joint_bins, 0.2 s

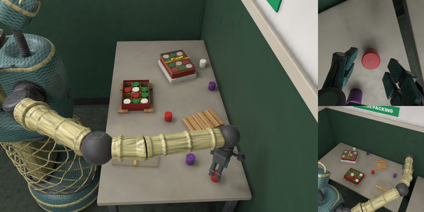R joints 107 38 64 57 -71 -84 -131, 959 -429 83, 1 0 -100, -56 -83 0, 62. Torso joints 512. Base. Camera 698 -1057 1098, -1 71 -71, 100 2 1

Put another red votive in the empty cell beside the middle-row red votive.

127 129 127 130 128 131 129 140 128 128 128 128
